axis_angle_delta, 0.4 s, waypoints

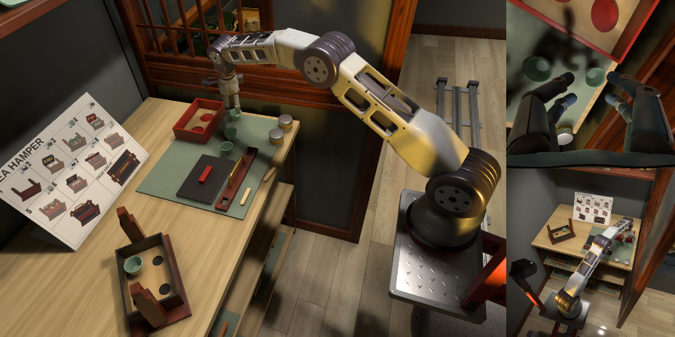R 1041 -292 103, 12 -20 -97, 48 -85 23, 47, tips 19 -31 147, 18 32 147, -18 31 147, -18 -31 147. Base. Camera 513 635 856, 32 -61 -72, -93 -36 -10

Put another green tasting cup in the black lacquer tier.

position: 0.4 -2.7 -2.3; rotation: -0.56 0.02 -0.83 0.8; gripper: 4.7; thumb: 0.0 0.0 0.0; index: 0.0 0.0 0.0; middle: 0.0 0.0 0.0; ring: 0.0 0.0 0.0
base: 0.0 0.0 0.0
